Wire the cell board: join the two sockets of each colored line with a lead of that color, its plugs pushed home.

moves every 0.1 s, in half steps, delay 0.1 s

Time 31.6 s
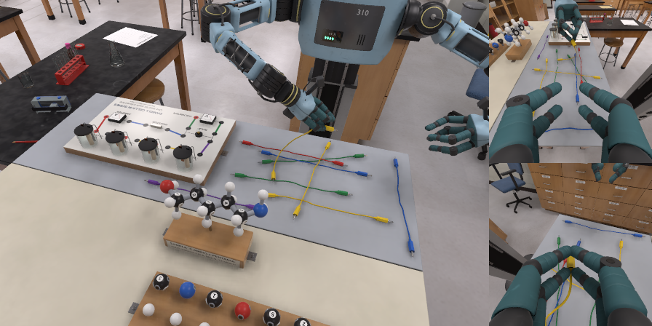C545 R564633429580560505506500400000t519495630i519506630m481509632r481492632e481587491 L629627406416547526529500596023t519520631i519480631m481480631r481520631e701605464

R606596509501500487500 L520516497e486534501
R606596509499500488500 L516512498e487528499
R606592509500500490500 L510508500e489520498
R604582510498502491500
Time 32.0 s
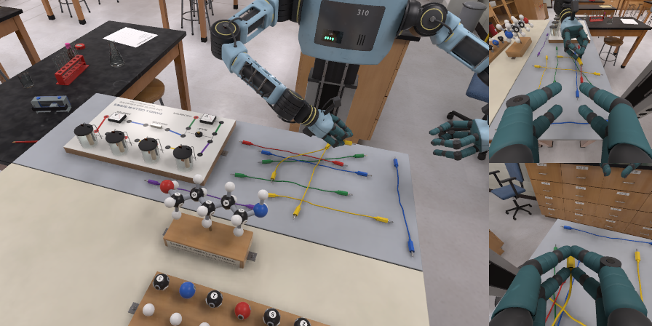C545 R581648429584554505506500400000t519495630i519506630m481509632r481492632e489597485 L633630405415547526529500596023t519520631i519480631m481480631r481520631e700610465

R602568510500502493500
R598550508
R592534507
R575522507
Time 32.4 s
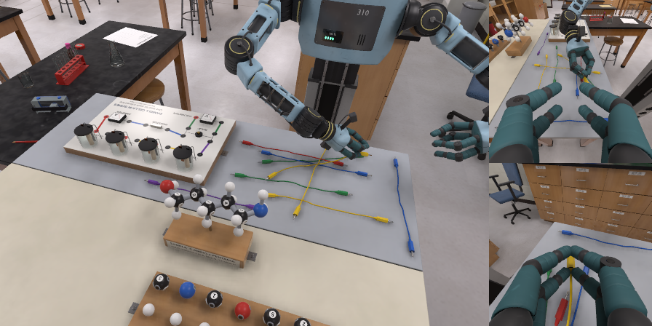C545 R598660431586550505505501400000t519495630i519506630m481509632r481492632e499607480 L634630405416547526529500596023t519520631i519480631m481480631r481520631e699611465

R556514506e541508482
Re526502488
R515502504 L498498504
hold
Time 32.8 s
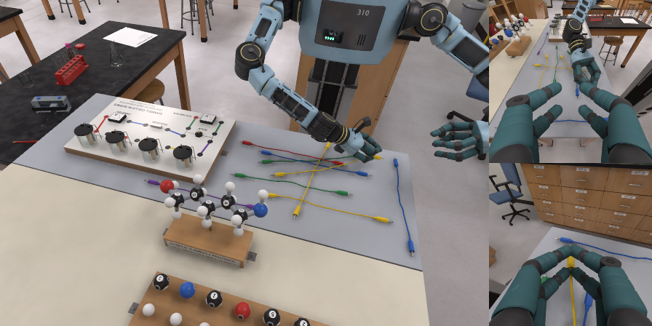C545 R608663431586550505505501400000t519495630i519506630m481509632r481492632e506609477 L634630405416547526529500596023t519520631i519480631m481480631r481520631e699611465

hold
hold
R496496508499492508500
R492494513497484517500
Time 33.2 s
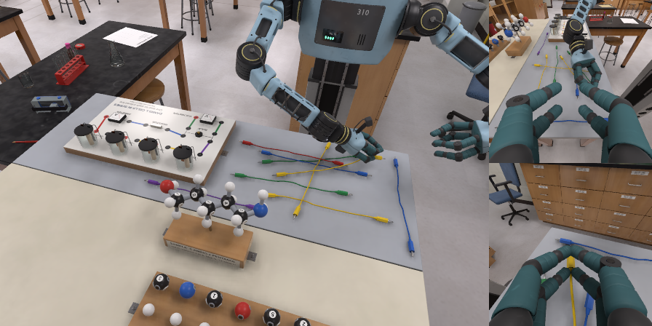C545 R609663431586550504505500400000t519495630i519506630m481509632r481492632e507609477 L634630405416547526529500596023t519520631i519480631m481480631r481520631e699611465

R487490527495470534500
R481488539490456547500
R474486549484446559500e546396458 L492500506
R468486558479438565500 L480504507501498502500
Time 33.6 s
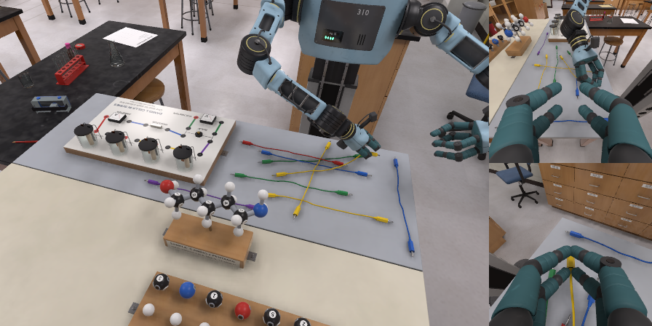C545 R607662436574565516522499402000t519495630i519506630m481509632r481492632e509602473 L634630405416547526529500596023t519520631i519480631m481480631r481520631e699611465

R460490564473434567500 L449510512501494502500
R455494570467432567500 L417518516501492504500
R447498574461430561500 L382526522502488506500
R443502577457428556500e549396499 L357532528502486509500
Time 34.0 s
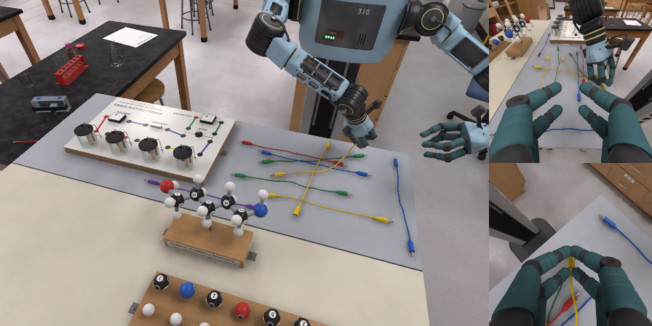C545 R600661445540589524555499416000t519495630i519506630m481509632r481492632e516585468 L625633406414546524527500596023t519520631i519480631m481480631r481520631e698612465

R437506579452424550500 L341536530502484509500
R432508580450422544500 L335536532502482509500
R422506573449420535500 L334536531502482509500
R412506562450418527500 L332536532500482510500
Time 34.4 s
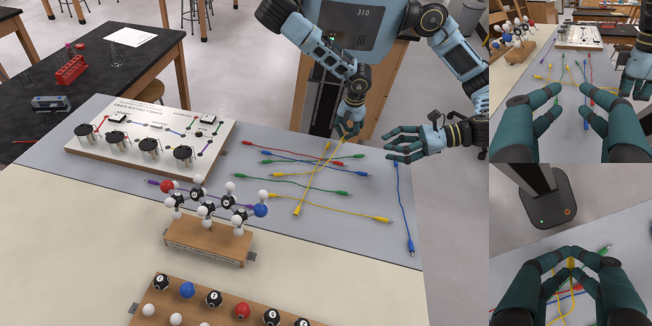C545 R590663457507599508584498445000t519495630i519506630m481509632r481492632e523569469 L601639410411542517519499598024t519520631i519480631m481480631r481520631e693621465

R401504551454414519500e494418532 L332536532500482510500
R395504540458414514500 L331536533500482510500
R404502531466424508500 L331536533499482508500
R422502525472436503500 L333538533499482508500
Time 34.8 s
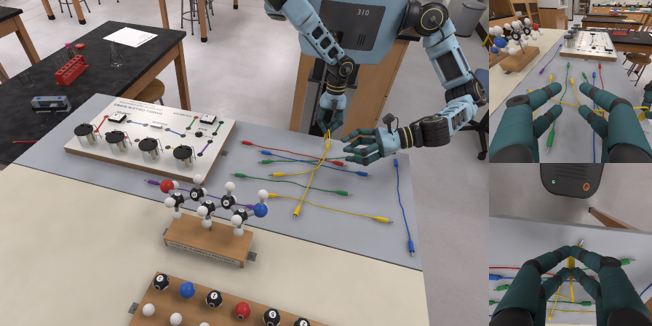C545 R574663463499598482599499489000t519495630i519506630m481509632r481492632e523555474 L575645414408537509510499600024t519520631i519480631m481480631r481520631e682630463

R449500518483458500500 L335538532499482508500
R471500511490474500500 L341540533499482508500
L360546529499484508500
L389558525499488506500
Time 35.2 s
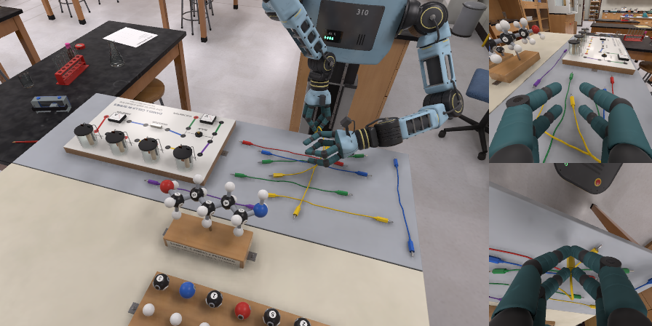C545 R566664466504596473599500513000t519495630i519506630m481509632r481492632e517551477 L549651418406533501501500600024t519520631i519480631m481480631r481520631e666637461

R500498503 L427568516
L459576512500494503500
L483568507
L494554505
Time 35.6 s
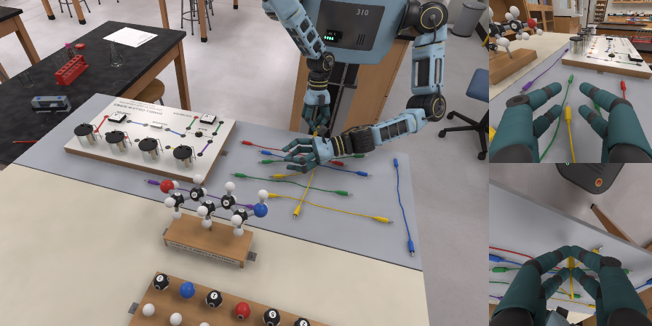C545 R566664466504596473599500514000t519495630i519506630m481509632r481492632e517551477 L537662420405531497496500600024t519520631i519480631m481480631r481520631e655641463

hold
L500516503
hold
hold
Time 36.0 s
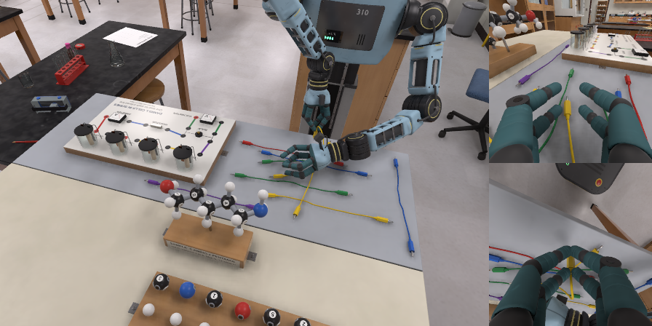C545 R566663466504596473599500514000t519495630i519506630m481509632r481492632e517550477 L537667420405530496496500600024t519520631i519480631m481480631r481520631e653643465

hold
L501498502
hold
hold
L500498500
L500498500
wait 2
L501498502
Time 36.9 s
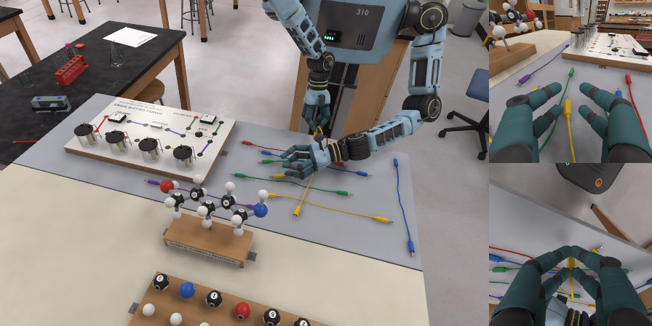C545 R566663466504596473599500514000t519495630i519506630m481509632r481492632e517550477 L537667420405531496496500600024t519520631i519480631m481480631r481520631e653643465

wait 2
L497508500500496500500t500495500i500504500m500504500r500496500
L496518498499494498500
L495530496499492498500i500504500m500504500r500496500
L496538498499492498500t500498499i500503499m500503499
L497534500t500494497i500509497m500509497r500491497
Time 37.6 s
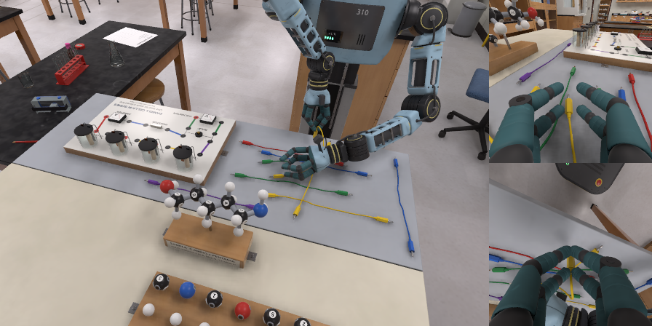C545 R566663466504596473599500514000t519495630i519506630m481509632r481492632e517550477 L536670420405531494493500600016t519515631i519484631m481483631r481517631e652643466

L498528501500496500500t500497499i500503499m500503499r500497499
Lt500494498i500508497m500508497r500491497
Lt500492497i500512495m500512495r500488495
L501502502t500504502i500497502m500497502r500503502
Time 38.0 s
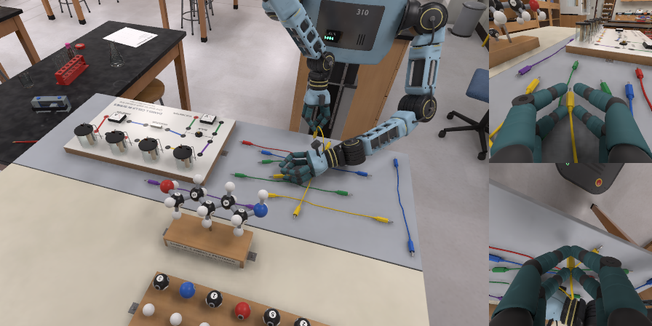C545 R566663466504596473599500514000t519495630i519506630m481509632r481492632e517550477 L536674419405531491491500600006t519511629i519489629m481489629r481511629e650644467

Lm500494503r500506503
Lm500493503r500507503
Lm500494503r500507503
Lm500495502r500506502
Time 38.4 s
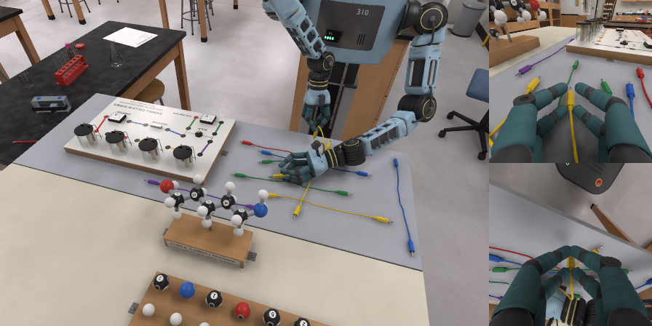C545 R566663466504596473599500514000t519495630i519506630m481509632r481492632e517550477 L536675419405531491490500600010t519514631i519488630m481487630r481512630e650644467

Lm500495502
L498500501t500494499i500504500m500504500r500496500
Lt500494500m500506500r500494500
Li500505500m500507499
L500500503t500495500i500505500m500507499r500493499
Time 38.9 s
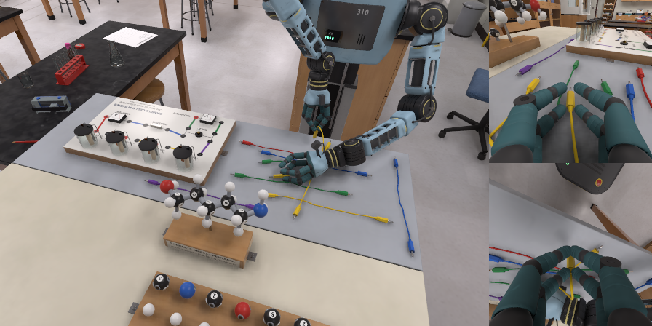C545 R566663466504596473599500514000t519495630i519506630m481509632r481492632e517551477 L536674419405531491490500600006t519511631i519489631m481487632r481513632e650644467

Lt500495500i500505500m500507499r500493499
Lt500495500i500505500m500501499r500498499
Lt500499499i500502499m500504498r500495498
Lt500494497i500510496m500512495r500488495
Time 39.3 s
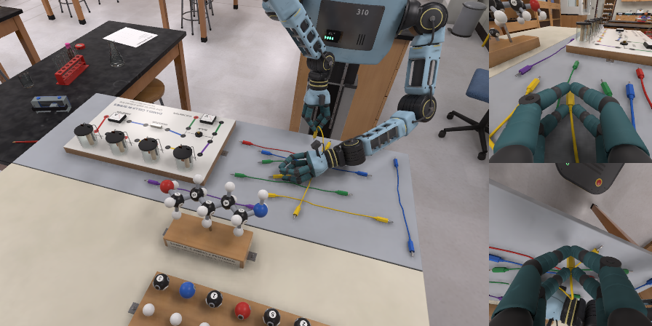C545 R566663466504596473599500514000t519495630i519506630m481509632r481492632e517550477 L536674419405531491490500600000t519506632i519492632m481490632r481510632e650644467

Lt500489494i500516491m500519491r500481491
Lt500487493i500520489m500523489r500477488
Lm500522489
hold
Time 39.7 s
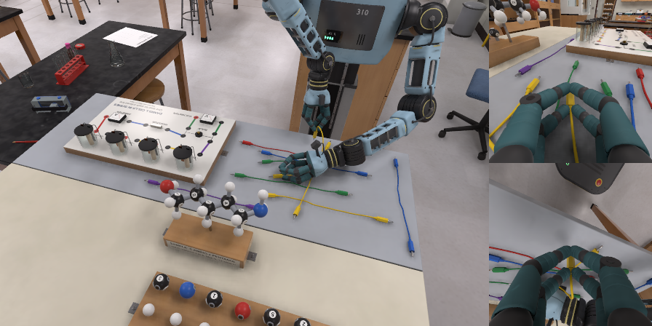C545 R566663466504596473599500514000t519495630i519506630m481509632r481492632e517550477 L536675419405531491490500600000t519505630i519494631m481492631r481509632e650644467

L501492502t500488494
R498500501 L501478502
R488498497 L510454500
R473496490 L520426500e534488485
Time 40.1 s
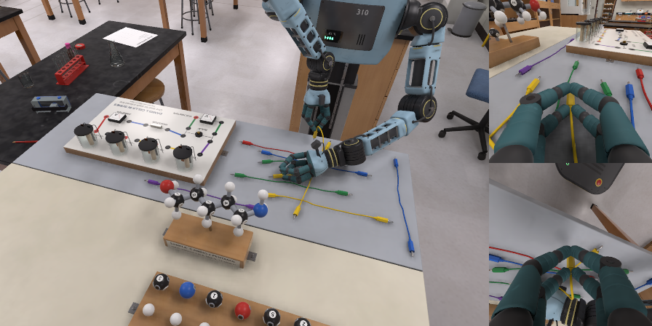C545 R566664466504596473599500514000t519495630i519506630m481509632r481492632e517550477 L536674419405531491490500600000t519505630i519494631m481492631r481509632e650644467

R446494478 L540398498e553482481
R422490465 L558374495e568474477
R404490451e417490546 L571358492500502500500e574466473
R396488440e395510553 L574346493500506500500e570456466
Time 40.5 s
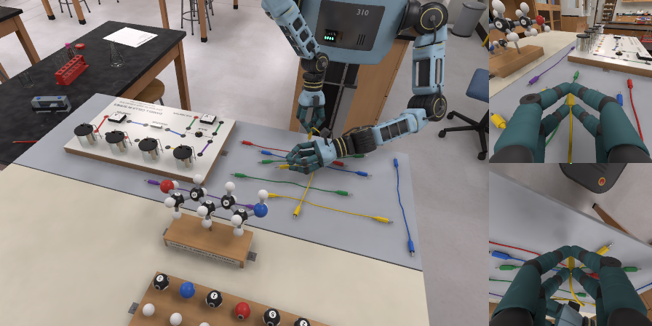C545 R559663462504596473599500514000t519495630i519506630m481509632r481492632e512548481 L541660418406531490490500599000t519505630i519494631m481492631r481509632e658642464

R395492428e386532551 L565340494500516500500e554450458
R401494419497502500500e392548549 L553338498500526500500
R406498410e405562543 L541352505502544499500
R413498402e419570535 L531370515499562496500
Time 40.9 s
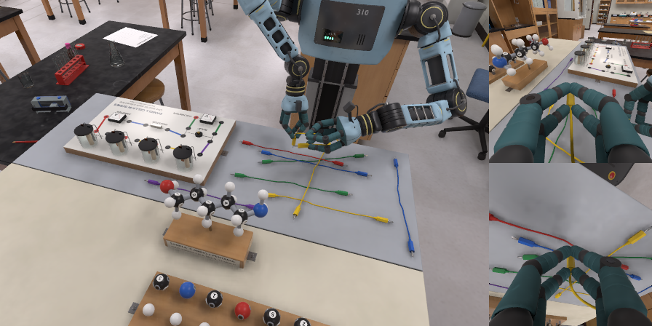C545 R543661451504596473599499514000t519495630i519506630m481509632r481492632e495551489 L552636417405532496496500600000t519505630i519494631m481492631r481509632e668634458

R420494402e436570527 L517400520497578490500
R428488406e451570518 L504428522494590482500
R436480416497500502500e462562516 L490454517486592471500
R443470425e467554517 L483472510478588459500
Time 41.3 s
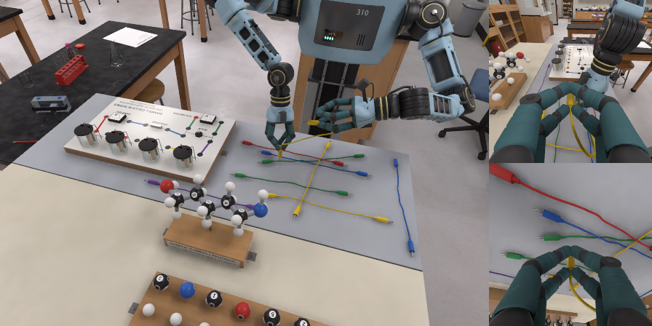C545 R530661436504596472599499513000t519495630i519506630m481509632r481492632e483562494 L555619419412538529531500595000t519505630i519494631m481492631r481509632e661625447

R448460439496500501500e471548519 L477482502464580452500
R450452450e479532518 L476490498452572446500
R451446457 L478494497441564444500
R454440462497502500500 L482500499432558445500
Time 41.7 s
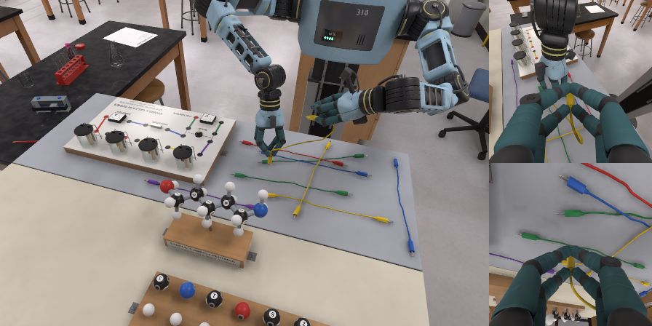C545 R521655424504596471599500513000t519495630i519506630m481509632r481492632e478570497 L553617420444562555570501571000t519505630i519494631m481492631r481509632e641607436

R456430470 L487508499426554450500e416398504
R457422479 L492518503420550455500e443418507
R457416485 L498526507415546458500e471426504
R457412489498500501500 L503532510412544465500e488444501
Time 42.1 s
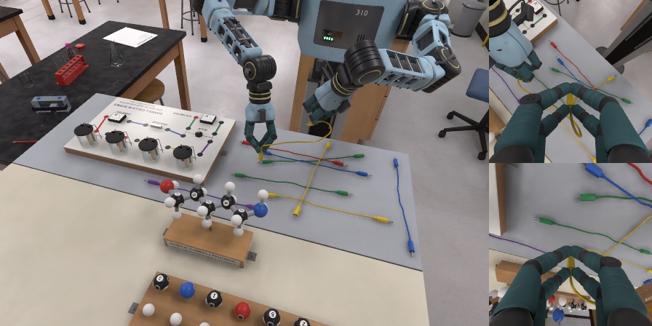C545 R513645419504595471599500513000t519495630i519506630m481509632r481492632e477569500 L550619420481591537589500546000t519505630i519494631m481492631r481509632e626591435

R458412494 L507534510414542471500e500454500
R461416494497500500500 L507534510419540478500e507452500
R469430495 L508528507431532484500e507462500
R478448497 L508522504450524490500e503470500
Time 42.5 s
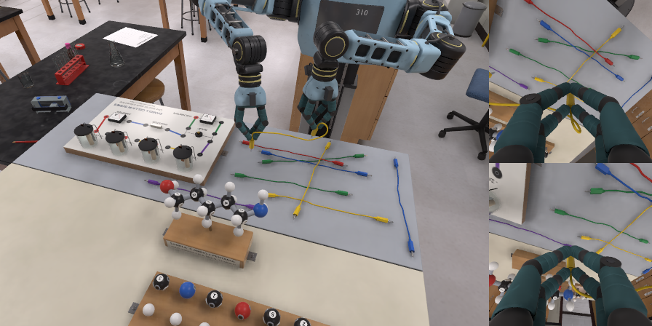C545 R506632417504595470599500513000t519495630i519506630m481509632r481492632e475565504 L551625420502600492597500523000t519505630i519494631m481492631r481509632e625582435

R487468499 L505514504471516494500e503486500
L505506504486508498500
hold
hold
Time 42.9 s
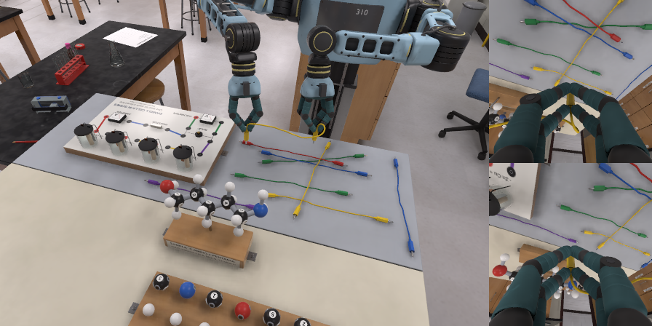C545 R503625417504595469599499512000t519495630i519506630m481509632r481492632e475564506 L551627420504595470599499512000t519505630i519494631m481492631r481509632e626578435

hold
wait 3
R506498501 L504500502
hold
R506498501
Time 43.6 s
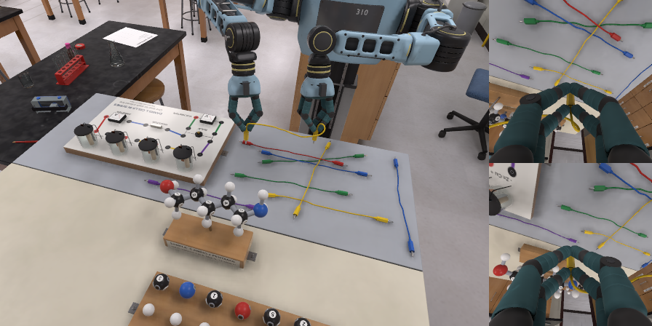C545 R503625417504595469599500512000t519495630i519506630m481509632r481492632e475564506 L552628420504595470599499512000t519505630i519494631m481492631r481509632e626578435

hold
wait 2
B501498499
B503493496
B505485492
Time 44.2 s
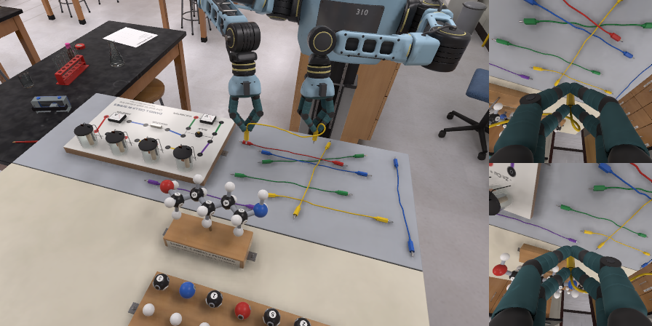C545 R503625417504595469599500512000t519495630i519506630m481509632r481492632e475564506 L552628420504595470599500512000t519505630i519494631m481492631r481509632e626578435

B508477488
L494500502 B511470484
B513463480
B515456477
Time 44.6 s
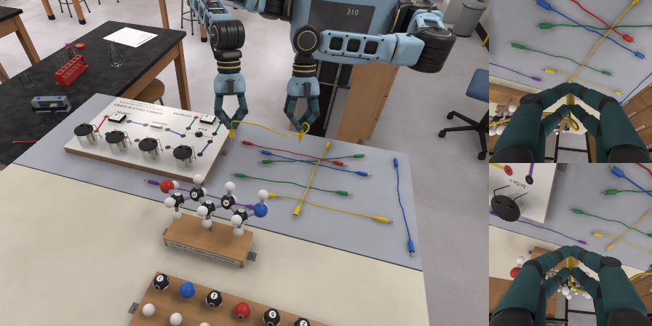C545 R490625419503595469600500509000t519495630i519506630m481509632r481492632e464564509 L539628421503595470600500509000t519505630i519494631m481492631r481509632e613578433

B517451474
B519447472
B520443470
B521439468
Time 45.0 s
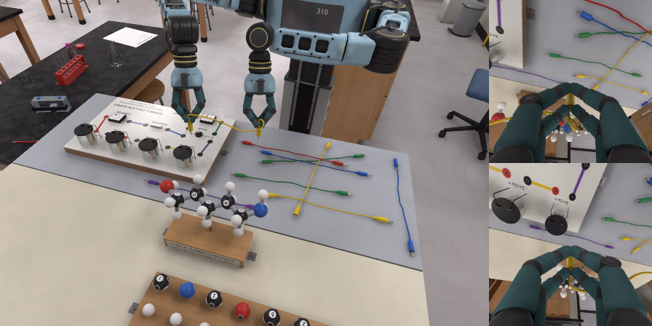C545 R460625427501595469600500501000t519495630i519506630m481509632r481492632e441564519 L508628425501595469600500501000t519505630i519494631m481492631r481509632e583578432

B521437467
B521437466
B521438466
B521439467
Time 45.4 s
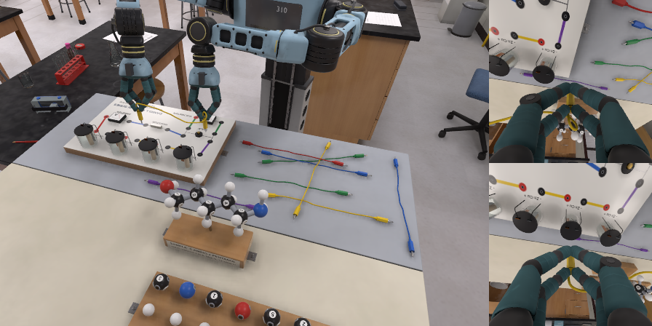C545 R421625441498595469600499492000t519495630i519506630m481509632r481492632e412564534 L469628434498595469600499491000t519505630i519494631m481492631r481509632e545578433

B520441469
B519444471
B518448472
B517453475
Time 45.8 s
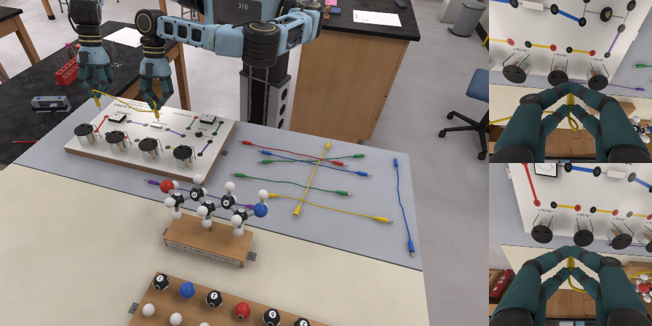C545 R386625458495595469598499482000t519495630i519506630m481509632r481492632e386564551 L433628446495595470598499482000t519505630i519494631m481492631r481509632e509578438

B515459478
B512465482
B509472485
B507480489
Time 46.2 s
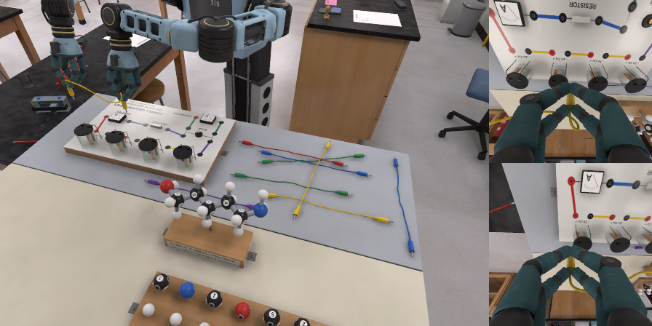C545 R362625471493595470597499476000t519495630i519506630m481509632r481492632e368564564 L408628457493595470597499475000t519505630i519494631m481492631r481509632e484578443

B505488493
hold
hold
hold
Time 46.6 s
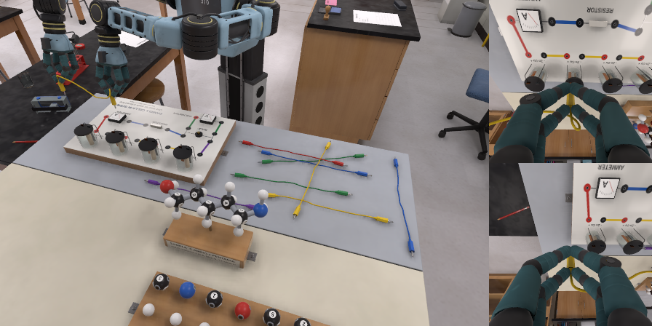C545 R354625477492595470596499473000t519495630i519506630m481509632r481492632e362564569 L400628461492595470596499473000t519505630i519494631m481492631r481509632e475578445

hold
hold
hold
hold
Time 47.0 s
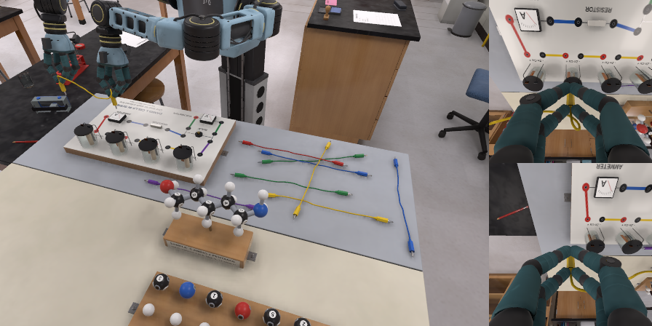C545 R355625476492595470596500473000t519495630i519506630m481509632r481492632e363564569 L401628460492595470596499473000t519505630i519494631m481492631r481509632e475578446

hold
hold
hold
hold
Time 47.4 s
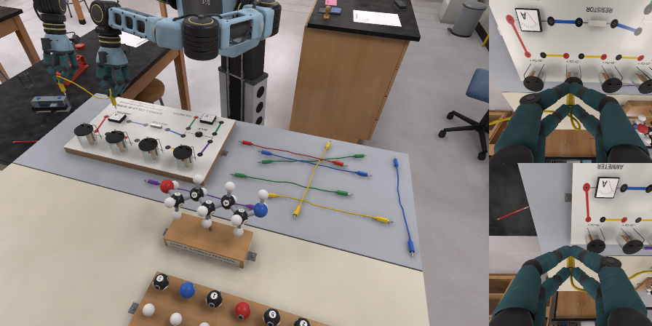C545 R355625476492595470596500473000t519495630i519506630m481509632r481492632e363564569 L401628460492595470596499473000t519505630i519494631m481492631r481509632e475578446

R504500502 L501502502
R509512506500502500500 L501518504
R516524511500504500500 L499542508500502500500
R522534516500506500500 L493578515500504500500
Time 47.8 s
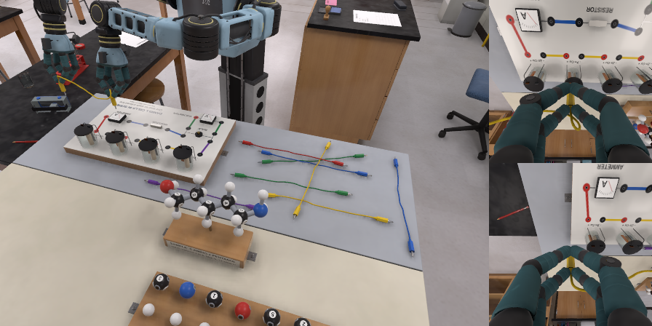C545 R355626476492595470596500473000t519495630i519506630m481509632r481492632e362564569 L400628461492595470596499473000t519505630i519494631m481492631r481509632e475578446

R523536518500506500500 L490610520
R518528514 L490624520500504503500
L492620516500504503500
L497596510
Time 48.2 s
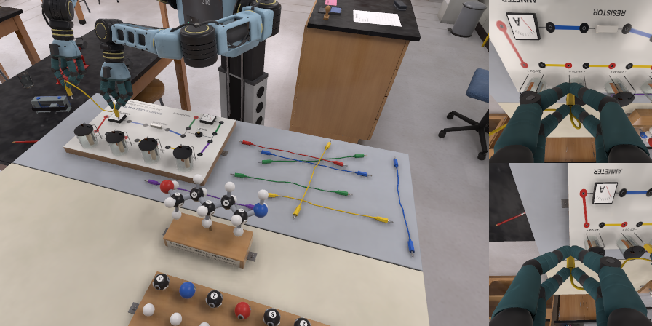C545 R358631479491595470596499470000t519495630i519506630m481509632r481492632e362565571 L399643463492595470596499472000t519505630i519494631m481492631r481509632e473585448

L501568504
L502538503
hold
L504506502
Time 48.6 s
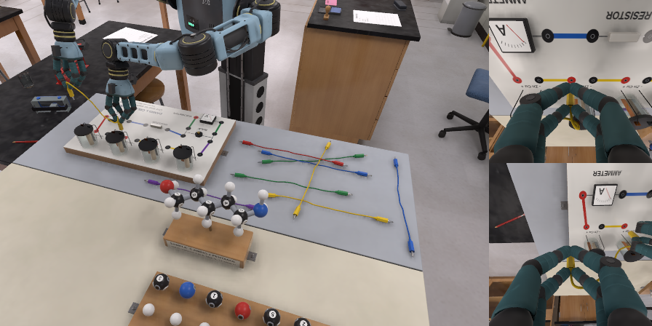C545 R358632479491595470595499470000t519495630i519506630m481509632r481492632e362566571 L398656464491595470596500470000t519505630i519494631m481492631r481509632e472591449

hold
hold
hold
L504506499
L506514498
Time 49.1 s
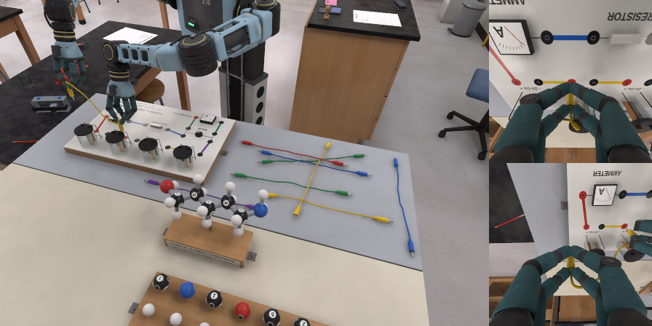C545 R358632479491595470595499470000t519495630i519506630m481509632r481492632e362566571 L398657464491595470595500470000t519505630i519494631m481492631r481509632e472591449

L506520498
L504518499
L504516499
L503514500
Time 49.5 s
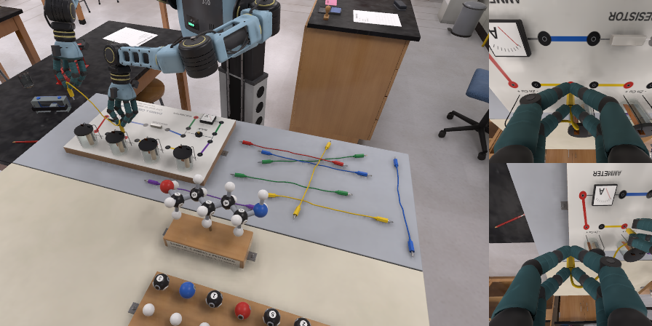C545 R358632479491595470595499470000t519495630i519506630m481509632r481492632e362566571 L398660464491595470595500470000t519505630i519494631m481492631r481509632e472592449

L504516502
L504518502
L504522502
L503524500
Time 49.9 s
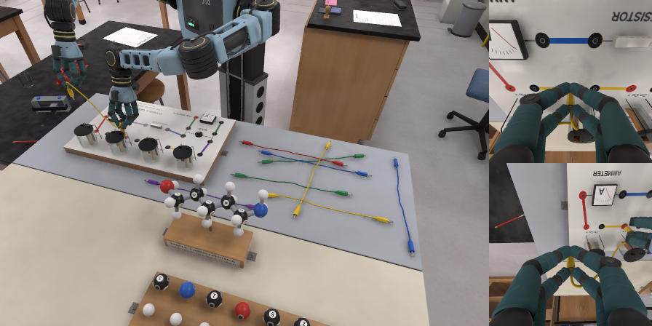C545 R358632479491595470595499470000t519495630i519506630m481509632r481492632e362566571 L398662464491595470595500470000t519505630i519494631m481492631r481509632e472594449

L503526500
L503524498
L503526498
L502526496r500478489
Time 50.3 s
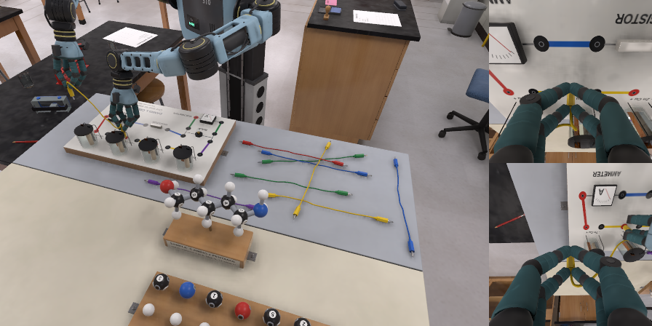C545 R358632479491595470595499470000t519495630i519506630m481509632r481492632e362566571 L398664465490595470595500470000t519505630i519494631m481492631r481508631e471595450

L502524496
hold
Lt500492497i500513494m500515493r500484493
Lt500495498i500508497m500510496r500489496
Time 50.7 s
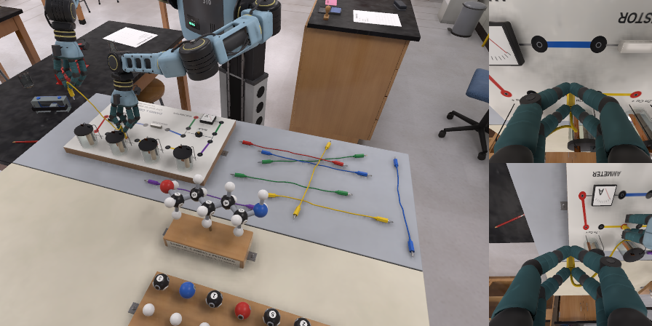C545 R358632479491595470595499470000t519495630i519506630m481509632r481492632e362566571 L398666464490594469596500470000t519505630i519494631m481492631r481508631e471595450

L503516498t500495498
hold
Lm500510496r500489496
L503512498t500499499i500504498m500505498r500494498
L503508498t500507500i500495499m500497499r500503499
L503502498t500512500i500489500m500491500r500509500
L503498500t500511500i500489500m500490500r500510500
L503494500m500489501r500510501
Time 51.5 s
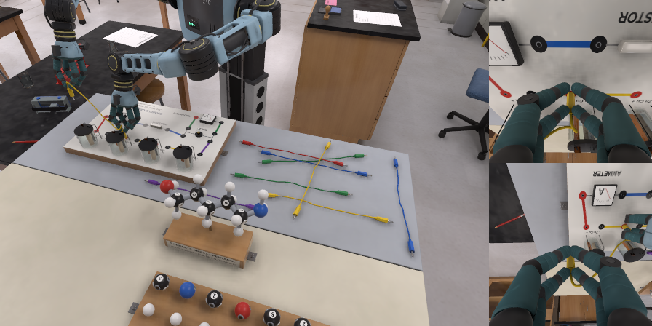C545 R358632479491595470595499470000t519495630i519506630m481509632r481492632e362566571 L398666464490595469595500470005t519511631i519490631m481490630r481511630e471595450

L504490502m500494500
L506486505m500499500r500501500
L508480511
R506500501 L510462520
